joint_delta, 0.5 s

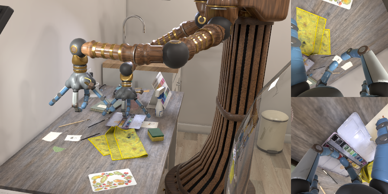R joints 27 58 -99 102 60 -76 -3, 555 86 20, -1 21 -98, 17 96 21, 9, tips 0 -14 163, 138 0 164, 0 15 163, -137 0 164. L joints 63 82 -89 85 82 -89 -77, 724 499 219, 0 -1 -100, 17 99 -1, 20, tips 0 20 163, 146 0 157, 0 -20 163, -146 0 157. Torso joints 345. Base. Camera 417 1830 749, 1 -95 -33, -100 -2 3

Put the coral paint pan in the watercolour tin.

R470511506475515470507497t500501499i500500500m500498499r500500500 L500500500501500500501500t500500500m500500500r501500500 B500500500
